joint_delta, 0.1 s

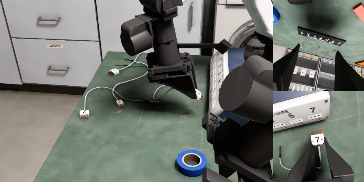R joints 35 38 68 81 79 45, 333 -36 77, -20 9 -98, 20 98 5, 23. L joints -9 -25 130 42 78 -10, 320 310 113, 56 -13 -82, 12 99 -8, 75. Camera 430 690 552, 5 -84 -54, -100 -3 -5

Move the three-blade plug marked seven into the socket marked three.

R498496506500501494490
